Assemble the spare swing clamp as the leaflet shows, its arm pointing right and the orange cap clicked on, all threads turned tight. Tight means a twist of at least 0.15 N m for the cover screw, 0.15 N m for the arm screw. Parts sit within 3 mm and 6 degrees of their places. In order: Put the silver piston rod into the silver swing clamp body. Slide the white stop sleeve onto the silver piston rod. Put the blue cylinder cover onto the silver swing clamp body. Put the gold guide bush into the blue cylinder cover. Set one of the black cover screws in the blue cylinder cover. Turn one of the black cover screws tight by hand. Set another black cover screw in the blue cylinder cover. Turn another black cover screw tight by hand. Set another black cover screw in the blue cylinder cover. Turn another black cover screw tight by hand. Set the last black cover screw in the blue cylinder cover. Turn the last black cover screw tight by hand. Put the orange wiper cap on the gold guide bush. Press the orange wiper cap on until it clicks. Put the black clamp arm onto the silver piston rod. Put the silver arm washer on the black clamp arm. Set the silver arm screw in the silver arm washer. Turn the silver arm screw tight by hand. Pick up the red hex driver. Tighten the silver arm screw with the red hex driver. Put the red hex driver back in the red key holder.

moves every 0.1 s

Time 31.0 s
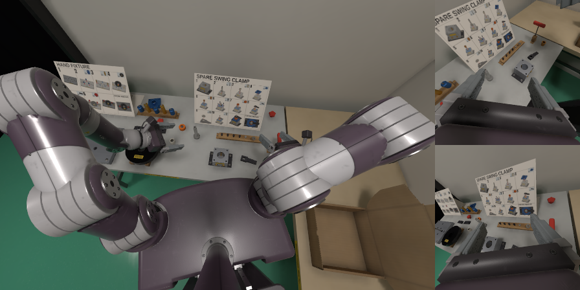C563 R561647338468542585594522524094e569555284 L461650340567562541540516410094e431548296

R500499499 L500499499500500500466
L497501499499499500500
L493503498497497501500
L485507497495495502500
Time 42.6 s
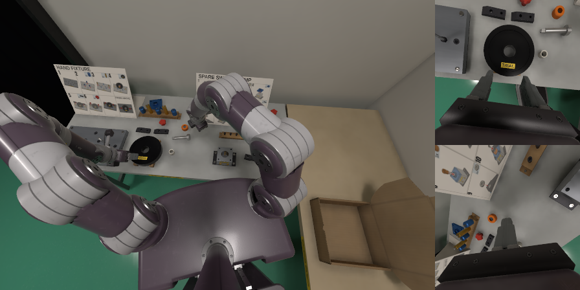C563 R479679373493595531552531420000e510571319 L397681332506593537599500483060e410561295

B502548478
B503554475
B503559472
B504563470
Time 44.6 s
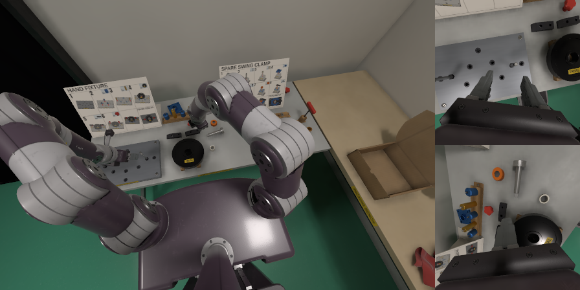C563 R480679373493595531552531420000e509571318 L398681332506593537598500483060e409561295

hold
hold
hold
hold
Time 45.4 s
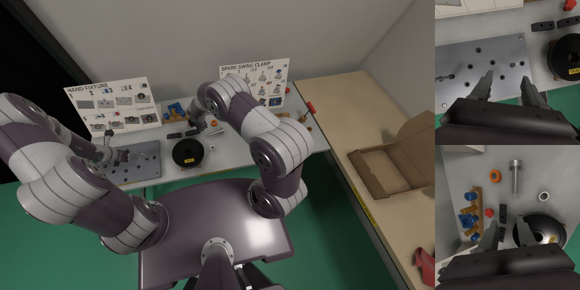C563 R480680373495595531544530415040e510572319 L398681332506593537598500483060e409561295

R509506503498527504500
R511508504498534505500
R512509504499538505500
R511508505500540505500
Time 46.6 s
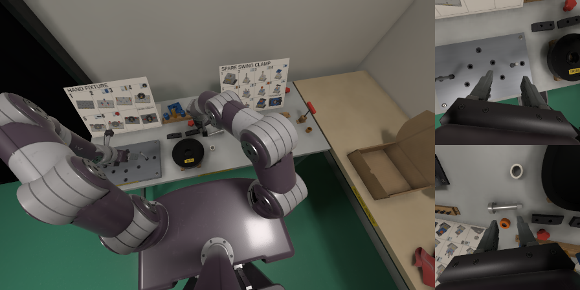C563 R493691380522595523409528470040e508589324 L398681332506593537598500483060e409561295

R511508505508539503500
R511508505510539502500
R512509504511539502500
R512509504512539502500e497514508
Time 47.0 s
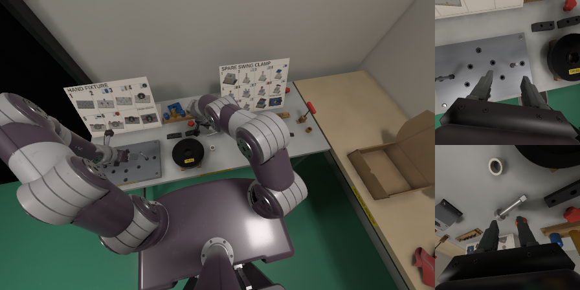C563 R498696382532593519410524535040e508596326 L398681332506593537598500483060e409561295

R511508505513539502500e495511510
R511508505514539501500e493509513
R511508504514537501500e493509512
R511508504514534501500e494508512
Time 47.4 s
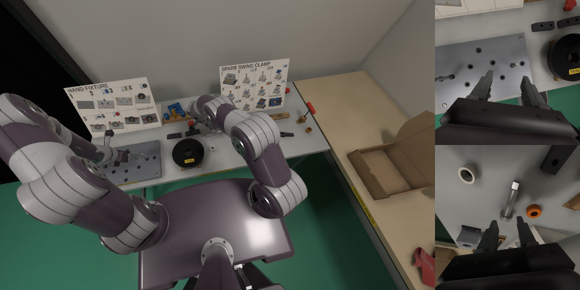C563 R502700384540590517438514577040e506601331 L398682332506593537598500483060e409561295

R510507503513530501500e495507510
R507504503510523501500e496507507
R505502502507516500500e497506504
R503501500504508500500e498503502
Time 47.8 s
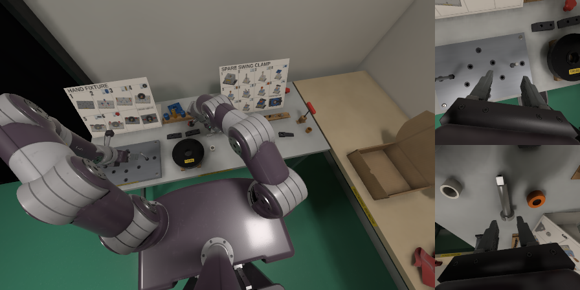C563 R505702385546588514470500595040e504603334 L398682332506593537598500483060e409562295

hold
hold
hold
R501504499500500500500
R501510499500501500500
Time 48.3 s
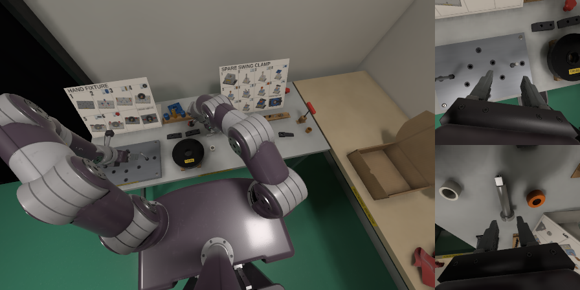C563 R505703385546588514471500596040e504604335 L398682332507593537598500483060e409562295

R500515499
R500518499501501500500
R500519499
R501518499e498516503
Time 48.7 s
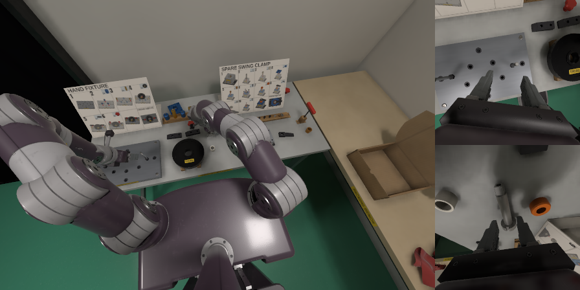C563 R505711385547587514472499596040e504612335 L398682332506593537598500483060e409562295

R501516499e497513505
R501515499
R501510499
R501505499
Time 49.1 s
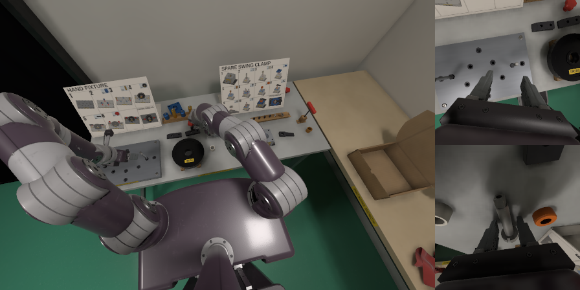C563 R505716385547587514472499596040e503616336 L398681332506593537598500483060e409561295

R501502499
hold
hold
R501499500500500500460
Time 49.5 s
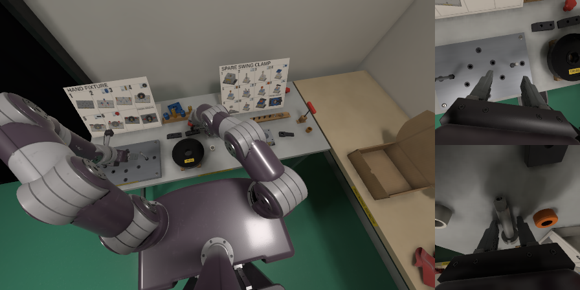C563 R504717385547587514472499596040e503616336 L398681332507593537598500483060e409561295

hold
hold
hold
R501498499
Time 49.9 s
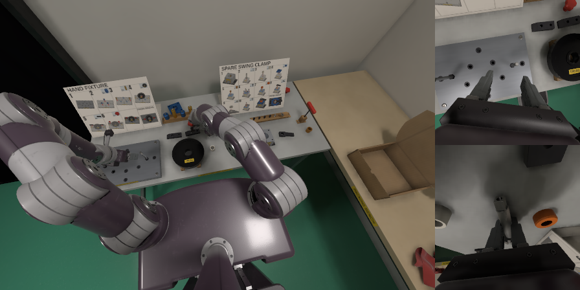C563 R504717385547587514472499596019e503617336 L398681332507593537598500483060e409561295

R501492499
R501486499
R501482499
R501483499
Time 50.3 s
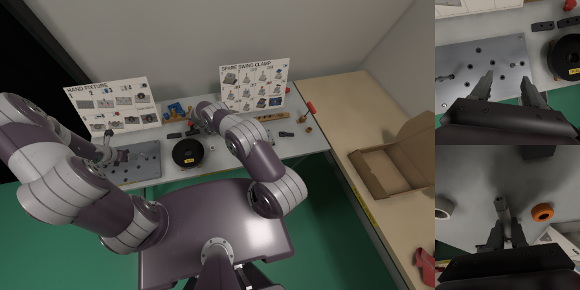C563 R504712385546587514472499596019e503612336 L398681332507593537598500483060e409561295

R501488499
hold
R501498499
hold
